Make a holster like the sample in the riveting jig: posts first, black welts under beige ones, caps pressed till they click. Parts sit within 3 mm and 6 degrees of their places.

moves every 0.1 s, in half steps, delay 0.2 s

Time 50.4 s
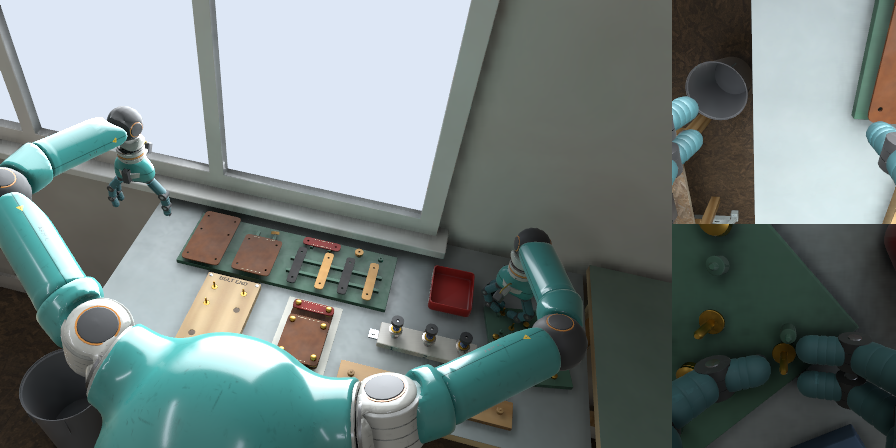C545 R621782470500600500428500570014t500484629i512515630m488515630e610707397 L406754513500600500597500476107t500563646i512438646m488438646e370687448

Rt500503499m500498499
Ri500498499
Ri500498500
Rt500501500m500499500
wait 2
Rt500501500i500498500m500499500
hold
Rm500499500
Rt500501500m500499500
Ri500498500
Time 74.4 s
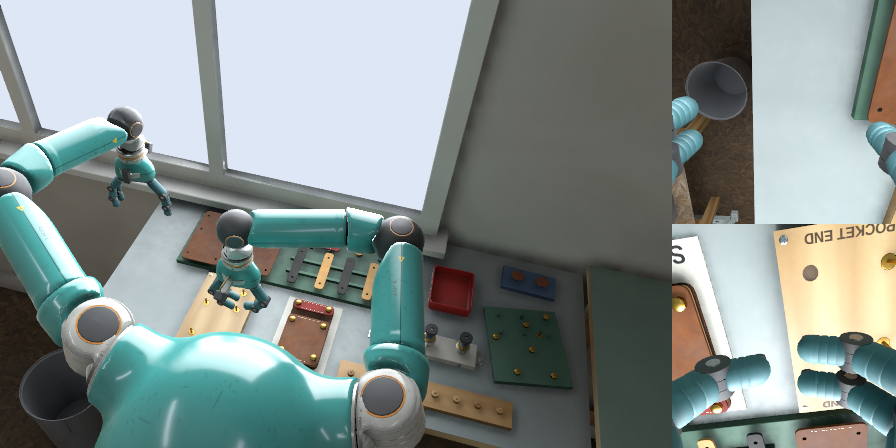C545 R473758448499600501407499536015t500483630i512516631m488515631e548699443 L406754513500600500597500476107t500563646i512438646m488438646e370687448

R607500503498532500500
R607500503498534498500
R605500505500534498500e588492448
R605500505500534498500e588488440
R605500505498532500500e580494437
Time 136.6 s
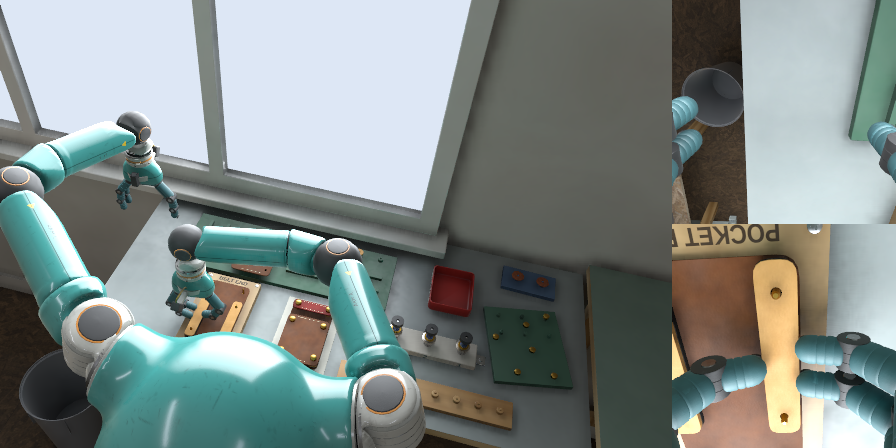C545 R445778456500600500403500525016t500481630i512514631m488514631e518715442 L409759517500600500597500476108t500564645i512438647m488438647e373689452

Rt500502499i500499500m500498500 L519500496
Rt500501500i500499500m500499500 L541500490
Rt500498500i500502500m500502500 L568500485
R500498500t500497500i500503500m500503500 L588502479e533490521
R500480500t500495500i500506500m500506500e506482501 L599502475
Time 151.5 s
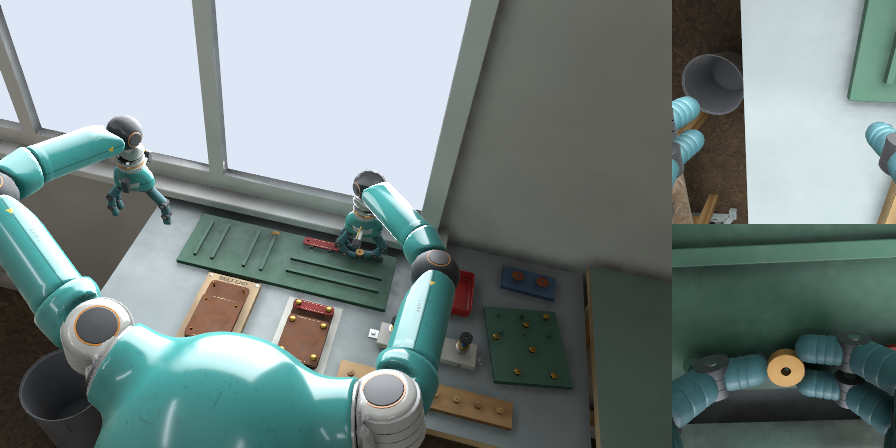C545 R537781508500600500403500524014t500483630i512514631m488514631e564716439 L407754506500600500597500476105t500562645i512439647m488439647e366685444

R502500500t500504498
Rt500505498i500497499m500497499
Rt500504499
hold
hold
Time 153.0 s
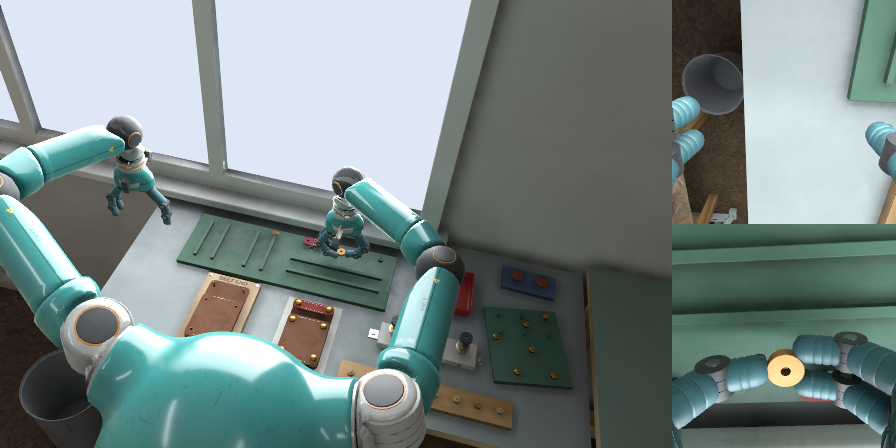C545 R522773499500600500403500524012t500483629i512513631m488513631e566713438 L407754506500600500597500476105t500562645i512439647m488439647e366685444

R407504455e465502509
R407506453
R409502455
R409504455
R411504456
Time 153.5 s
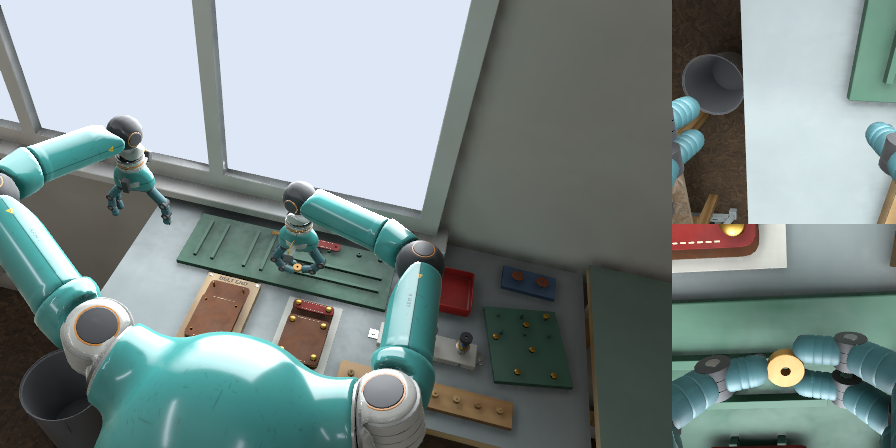C545 R494774485500600500403500524012t500483629i512513631m488513631e554714442 L407754506500600500597500476105t500562645i512439647m488439647e366685444

R415504458
R427502465
R442500472e458496504
R459500480
R474502487
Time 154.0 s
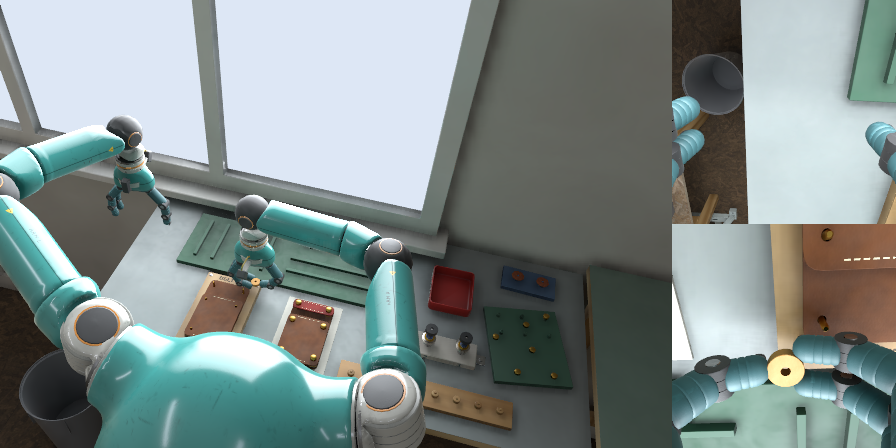C545 R474775476500600500403500524012t500483629i512513631m488513631e542715444 L407754506500600500597500476105t500562645i512439647m488439647e366685444

R485502493
R493500496
hold
R498500500
hold
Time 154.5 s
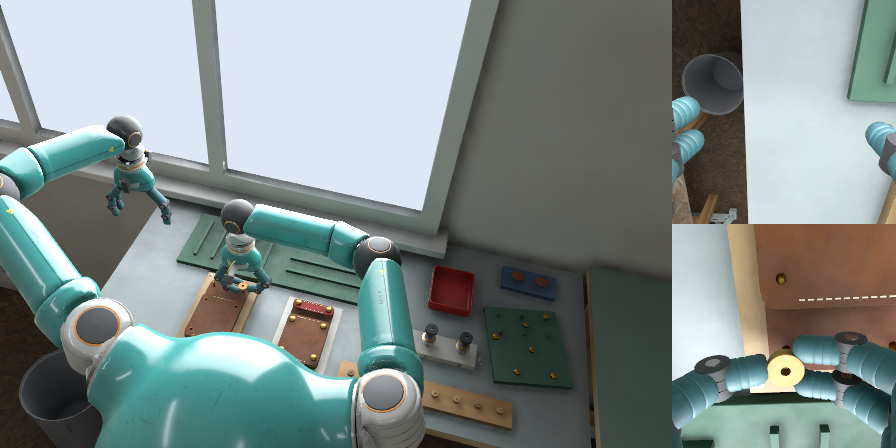C545 R468775473500600500403500524012t500483629i512513631m488513631e537715444 L407754506500600500597500476105t500562645i512439647m488439647e366685444

R500500500
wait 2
R502502500502500502500
R502506502503500505500
R502506502
hold
R500504500
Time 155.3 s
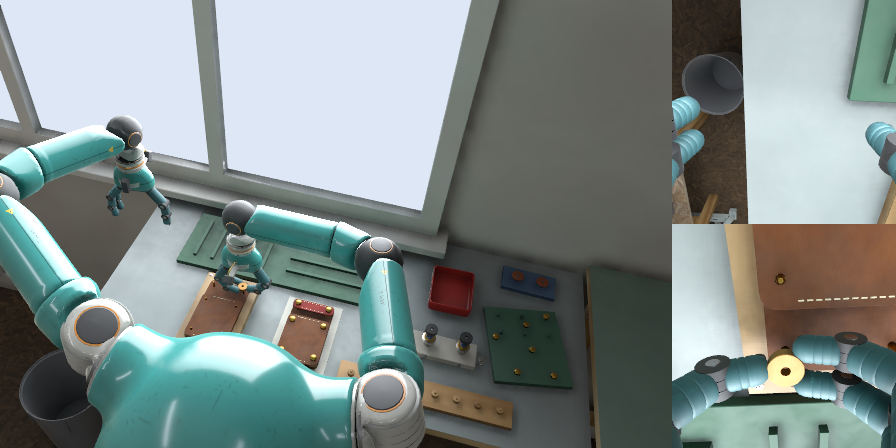C545 R468776473498600501403498524012t500483629i512513631m488513631e538715444 L407754506500600500597500476105t500562645i512439647m488439647e366685444

hold
R500506500
R500506500
R500508500
R500508500
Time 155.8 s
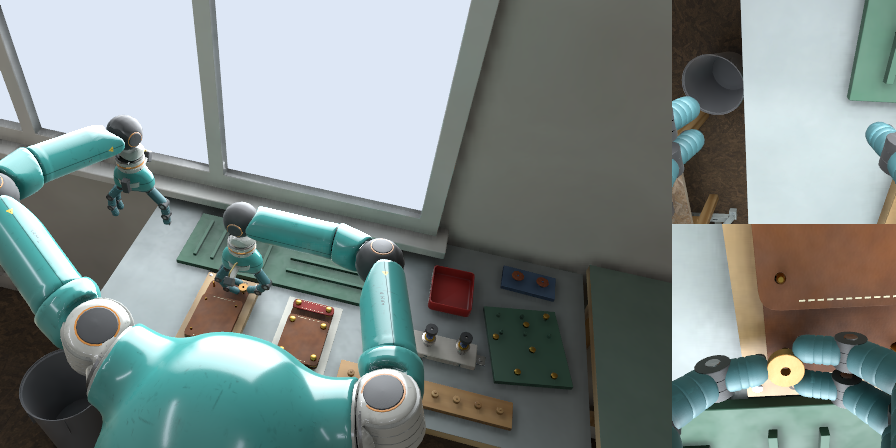C545 R468777473498600501403498524012t500483629i512513631m488513631e538716444 L407754506500600500597500476105t500562645i512439647m488439647e366685444

R500508500
R500506500
R500504500
hold
hold
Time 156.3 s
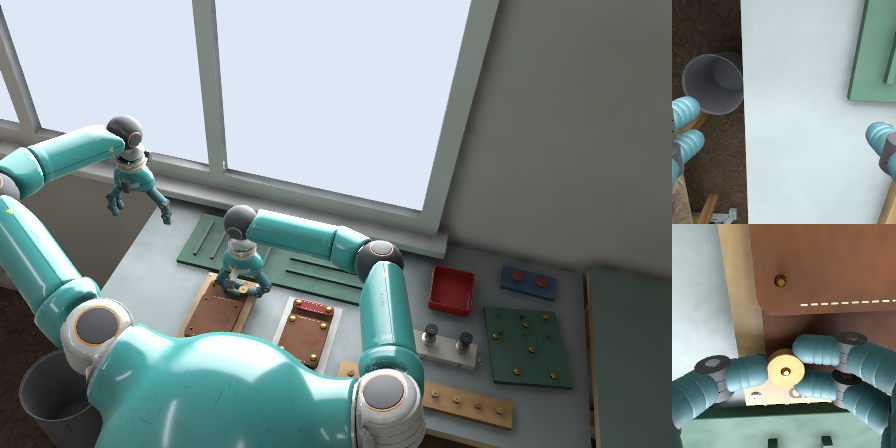C545 R468779473498600501403498524012t500483629i512513631m488513631e538717444 L407754506500600500597500476105t500562645i512439647m488439647e366685444

Rt500502499
Rt500501500i500499500m500499500
Rt500499500i500501500m500501500
Rt500498500i500502500m500502500
Rt500497500i500504500m500504500
Rt500496500i500505500m500505500
Rt500496500i500506500m500507500
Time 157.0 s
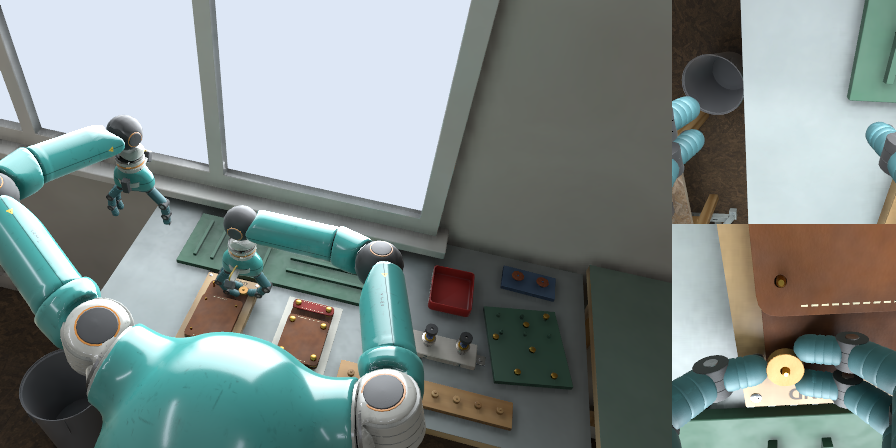C545 R468779473498600501403498524015t500482630i512514631m488514631e538717444 L407754506500600500597500476105t500562645i512439647m488439647e366685444

Rt500498500
Ri500503499m500503499
hold
hold
hold
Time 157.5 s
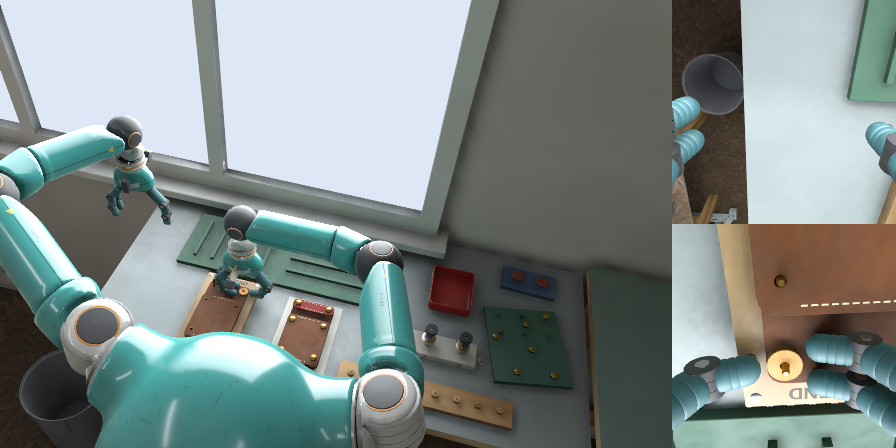C545 R468779473498600501403498524026t500478630i512521631m488521631e538717444 L407754506500600500597500476105t500562645i512439647m488439647e366685444

R500496500
R500480500
R502462500
R509454506
R520458514t500498500i500502500m500502500
R543476531
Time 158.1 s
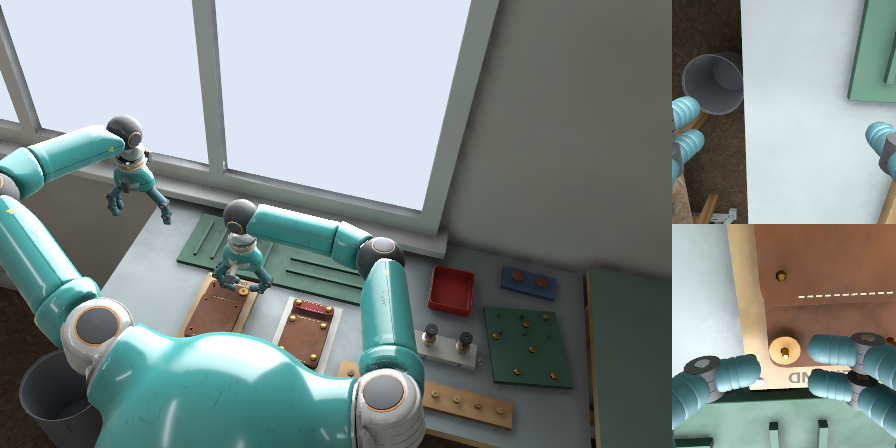C545 R468774473498600501403498524026t500478630i512521630m488521630e539715444 L407754506500600500597500476105t500562645i512439647m488439647e366685444

R568494546
R585502554e550494496
R589504557498500498500e544492495
R588504559
R588504559
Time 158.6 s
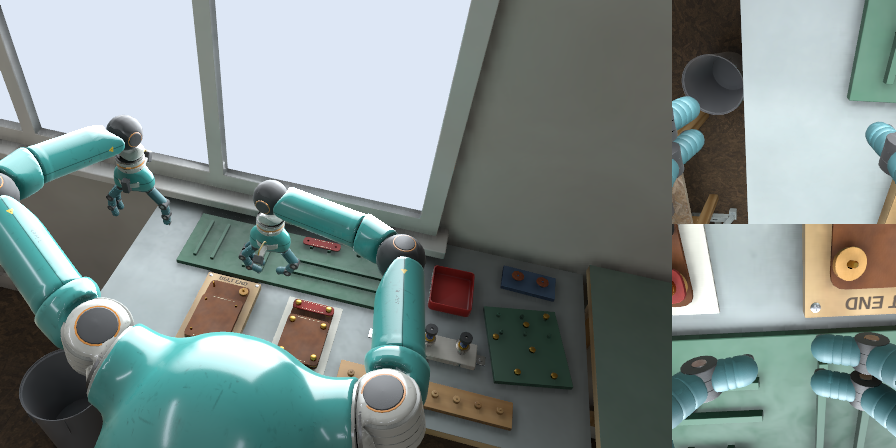C545 R488769486499600501403498524030t500476630i512523630m488523631e550711443 L407754506500600500597500476105t500562645i512439647m488439647e366686444

R588504559
R585504556500500498500
R572502549
R559502540500502498500
R542502527
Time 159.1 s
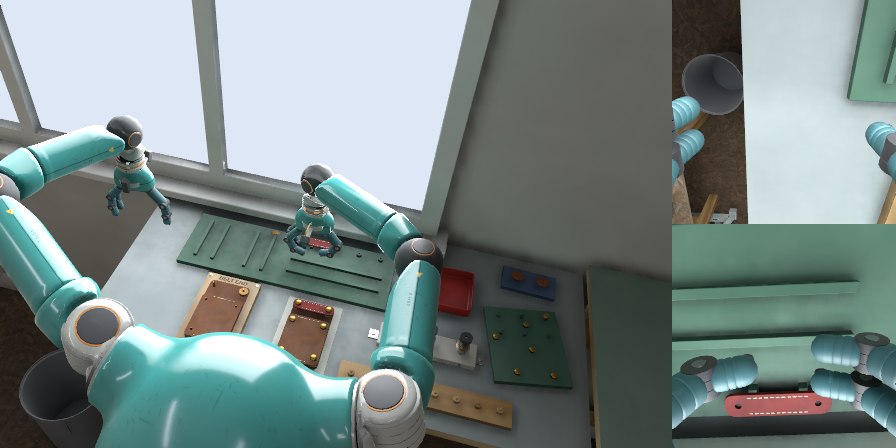C545 R509770500499600500403499524030t500476630i512523630m488523631e556712442 L407754506500600500597500476105t500562645i512439647m488439647e366686444

R527500518
R516500511
R507500506
R504500503
hold
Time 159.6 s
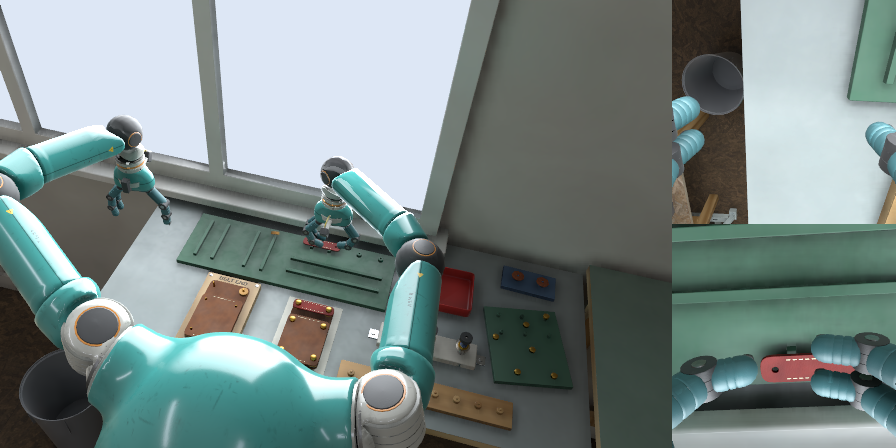C545 R518770506500600500403500524030t500476630i512523630m488523631e557712442 L407754506500600500597500476105t500562645i512439647m488439647e366686444

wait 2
B500502500
B501506500
B502512500
B503519500
B504525500
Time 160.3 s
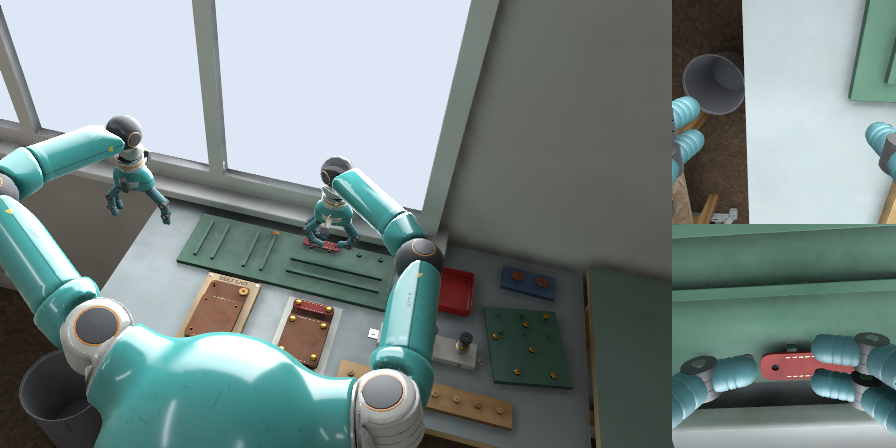C545 R517770506500600501403500524030t500476630i512523630m488523631e556712442 L406754506499600500597501476105t500562645i512439647m488439647e365686445

B505529500
B506531500
B506533500
B506534500
R498500500 B505533500
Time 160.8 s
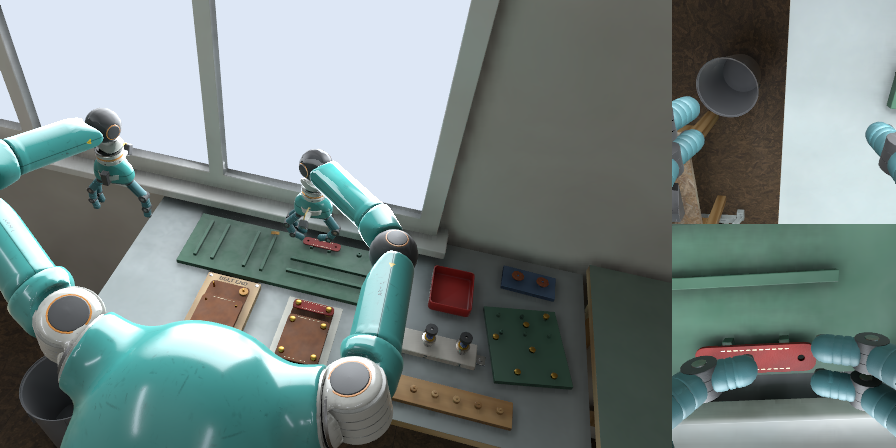C545 R504770512500600501403500524030t500476630i512523630m488523631e543712448 L393754512500600500597500476105t500562645i512439647m488439647e352686450

B505531500
B505527500
B504523500
B503518500
B502511500
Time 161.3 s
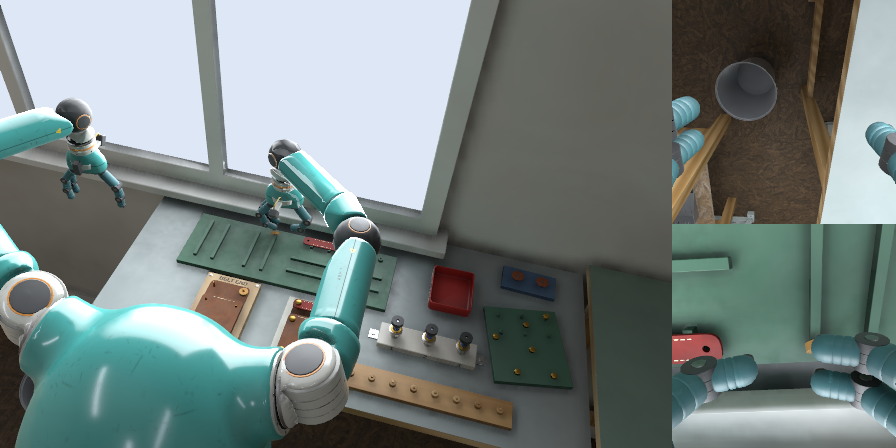C545 R486771520500600500403500524030t500476630i512523630m488523631e524712456 L375754519500600500597500476105t500562645i512439647m488439647e334686458

B501505500
hold
hold
hold
hold
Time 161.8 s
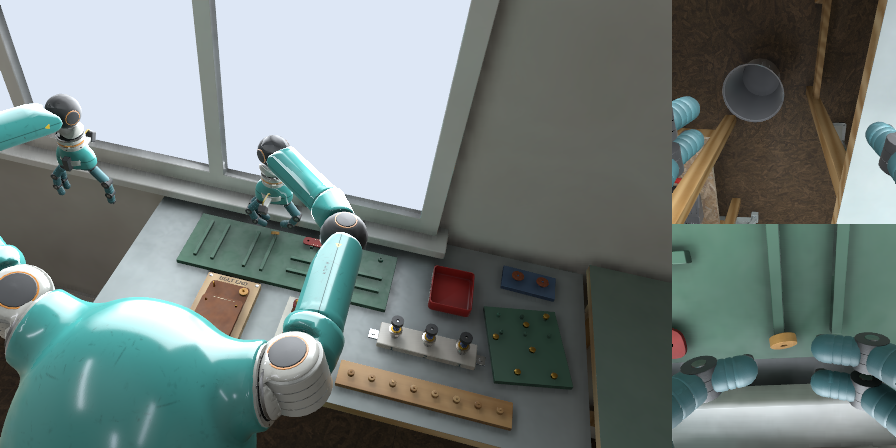C545 R482771521500600500403500524030t500476630i512523630m488523631e521712457 L372754521500600500597500476105t500562645i512439647m488439647e331686459

R501510504498508508500
R504520509499516514500
R504528511499518516500
R502532509499514514500
R501530504500508508500
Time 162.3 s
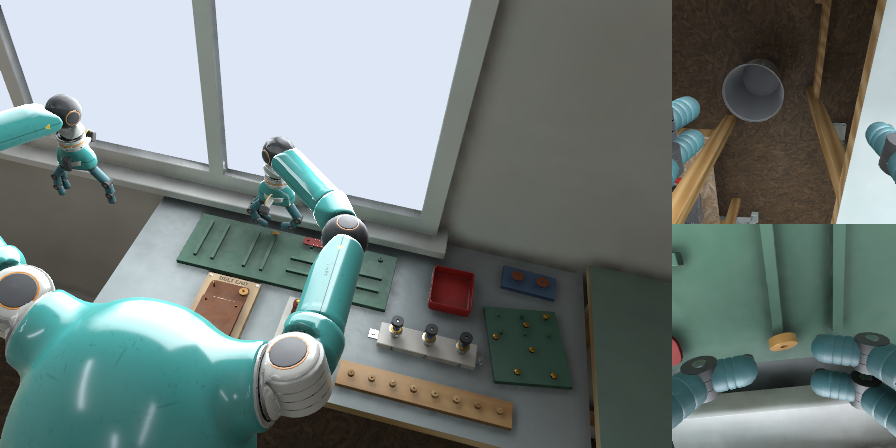C545 R483773522495600500405495530030t500476630i512523630m488523631e522714456 L372754521500600500597500476105t500562645i512439647m488439647e331686459

R502526502
R500518500
R500512498
R500506500
hold
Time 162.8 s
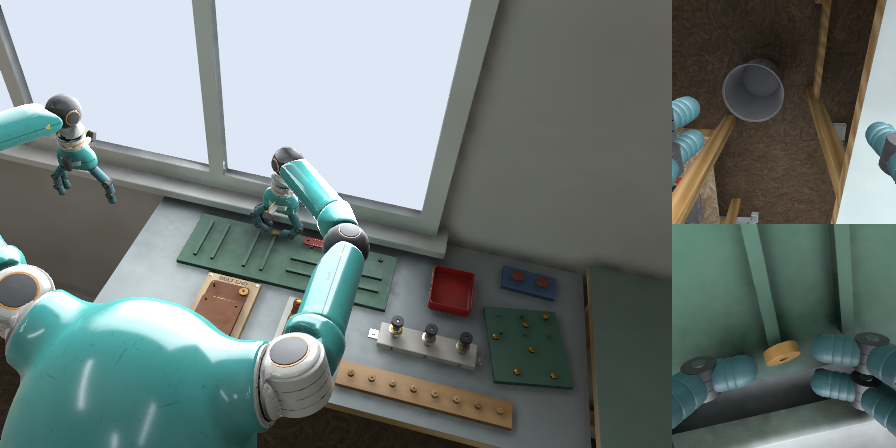C545 R483780523488599500408488537030t500476630i512523630m488523631e522719456 L372754521500600500597500476105t500562645i512439647m488439647e331686459

R500500500
Rt500505500i500496500m500496500
Rt500506500i500495500m500495500
Ri500495500m500495500
Rt500503500i500495500m500495500
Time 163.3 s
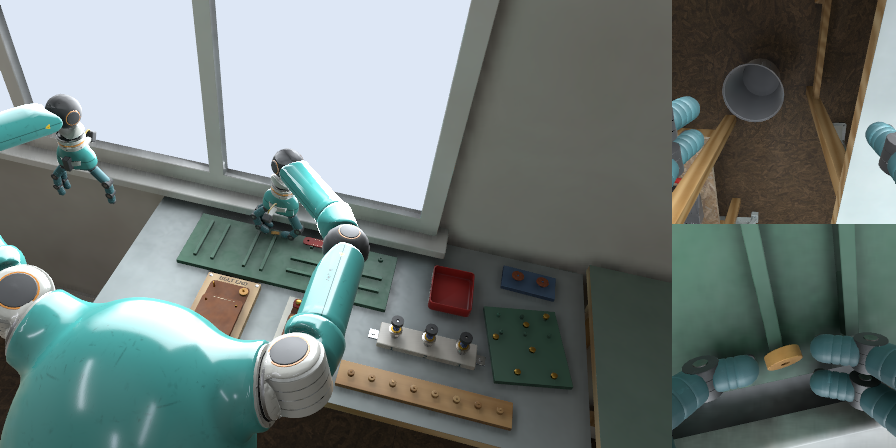C545 R483781523488599500408489537024t500480630i512521630m488520631e523719456 L372754521500600500597500476105t500562645i512439647m488439647e331686459

Rt500502500i500495500m500495500
Rt500502500i500495500m500495500
Rt500503500i500495500m500495500
Rt500499500i500501500m500495500
Rm500495500
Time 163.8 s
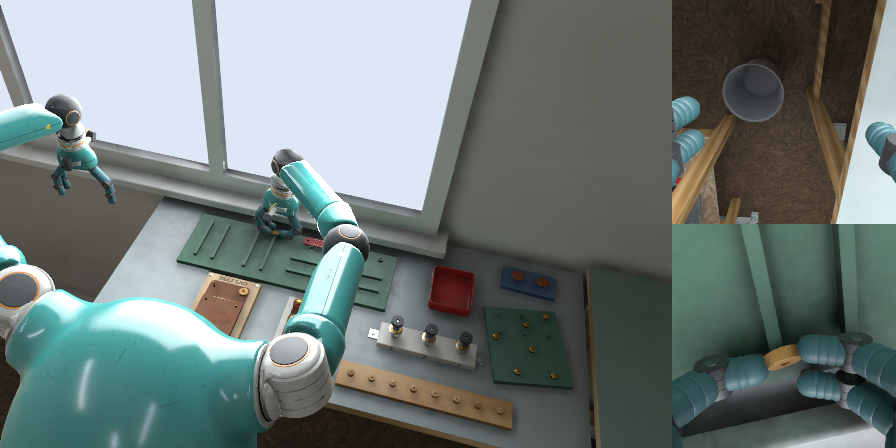C545 R483781523488599501408489537015t500483630i512515631m488514631e523719456 L372754521500600500597500476105t500562645i512439647m488439647e331686459

Ri500501499m500495500
Rm500495500
Rm500495500
Rt500503499i500498500m500500499
Rt500505499i500497500m500498500
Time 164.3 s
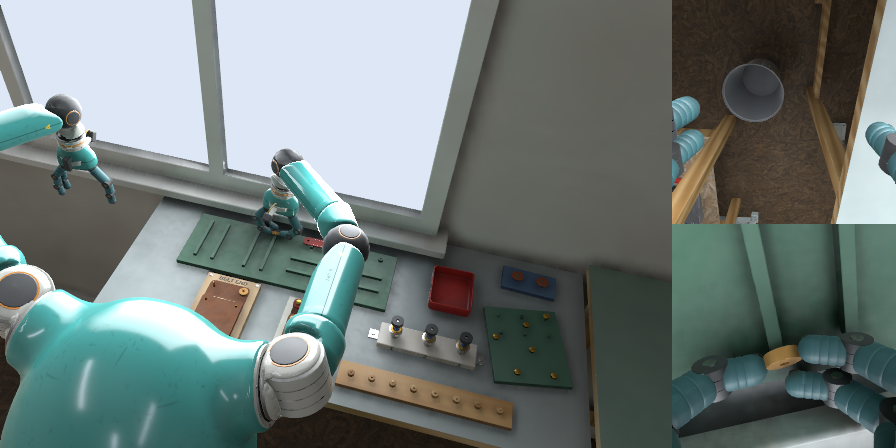C545 R483781523488599501408489537013t500482630i512516630m488507631e523719456 L372754521500600500597500476105t500562645i512439647m488439647e331686459

Rt500506499i500495500
Rt500502499i500499499m500499500
Rt500502499i500497498m500498499
Rt500502498
Rt500503498i500495498m500497499
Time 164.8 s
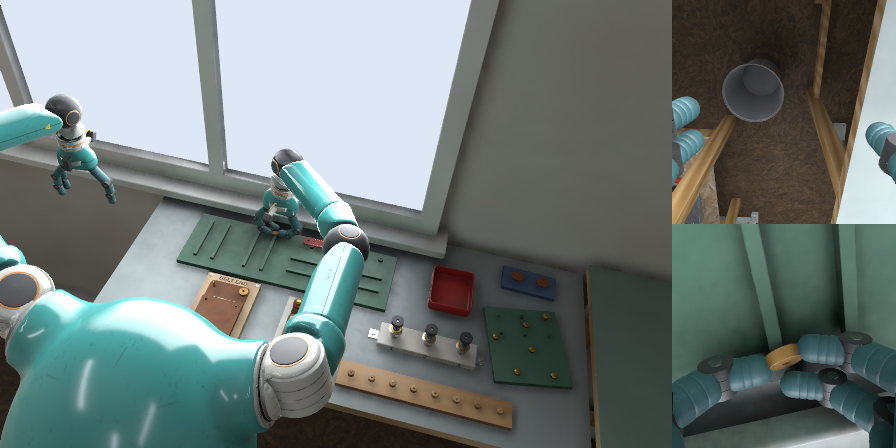C545 R483781523488599500408489537009t500485630i512516631m488505630e523719456 L372754521500600500597500476105t500562645i512439647m488439647e331686459

hold
hold
hold
R500490500
R505482497
R518484483
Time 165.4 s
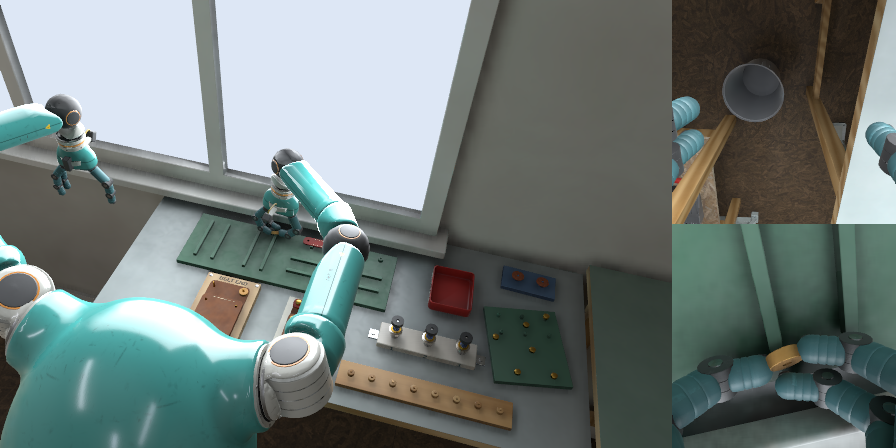C545 R483781523488599501408489537007t500485629i512515631m488502629e523719456 L372754521500600500597500476105t500562645i512439647m488439647e331686459

R533492468
R545498458
R548500455e569496471
R538506465
R523512476
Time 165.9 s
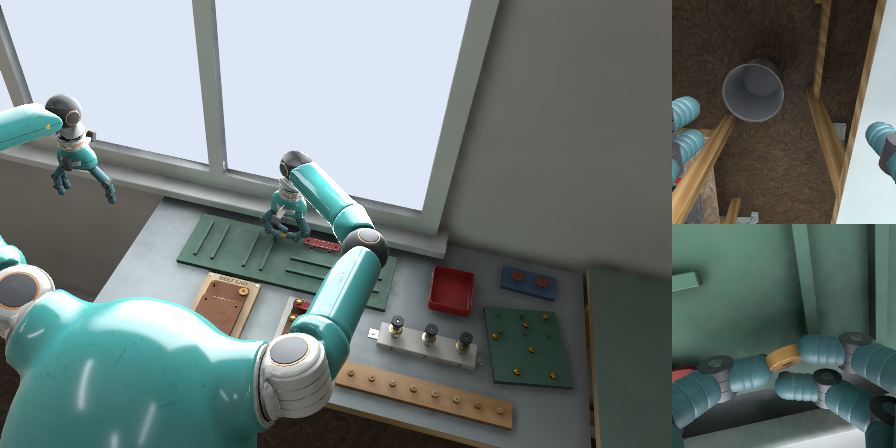C545 R490778517488599501408489537007t500485629i512515631m488502629e534718452 L372754521500600500597500476105t500562645i512439647m488439647e331686459

R511516488
R505512497
hold
R500502502
hold
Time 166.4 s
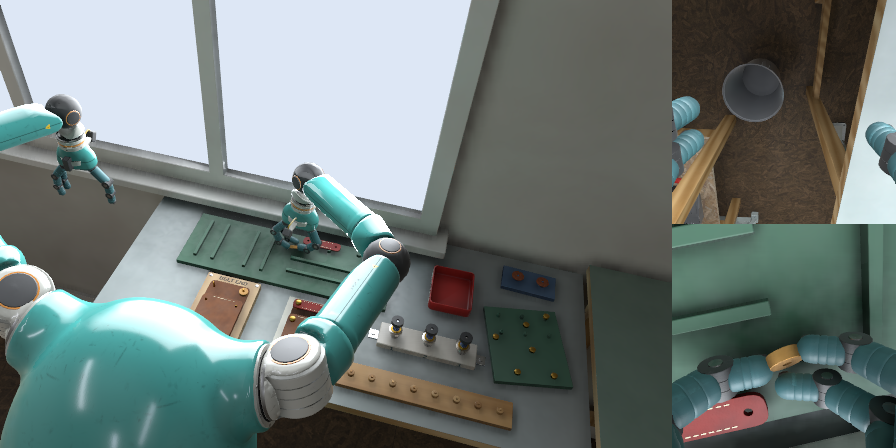C545 R496780512488599501408489537006t500485629i512515631m488502629e542719448 L372754521500600500597500476105t500562645i512439647m488439647e331686459

hold
hold
Rt500501500i500497499
Rt500501500i500499500
Rt500498500i500502500m500502500
Rt500497500i500503500m500503500
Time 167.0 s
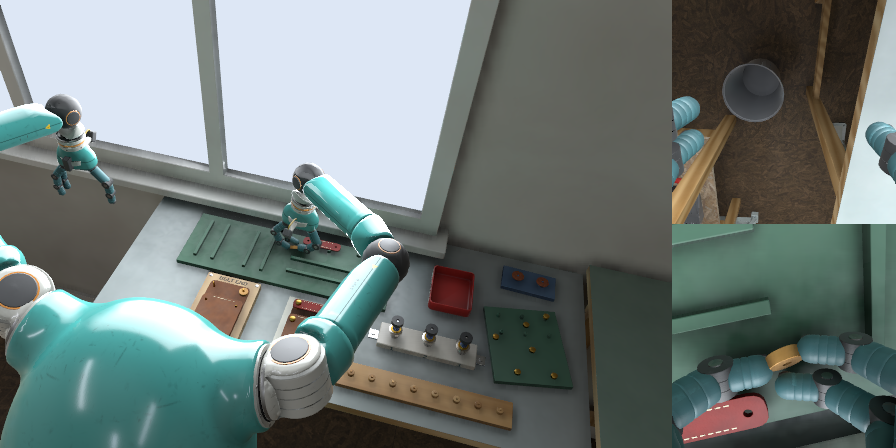C545 R496781512488599501408489537007t500485629i512515631m488502629e542719448 L372754521500600500597500476105t500562645i512439647m488439647e331686459

Rt500496499i500504499m500505500
Rt500492500i500508500m500513501
Ri500507500m500518501
Rt500496500i500503500
hold
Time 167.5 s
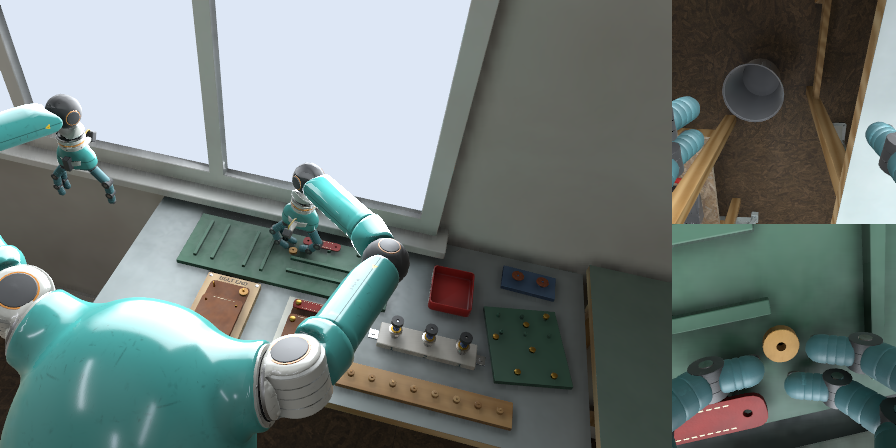C545 R496780512488599501408489537024t500477629i512523631m488513630e542719448 L372754521500600500597500476105t500562645i512439647m488439647e331686459

hold
hold
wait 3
R500492498501496496500
R501478494500488490500
R501470494499484485500
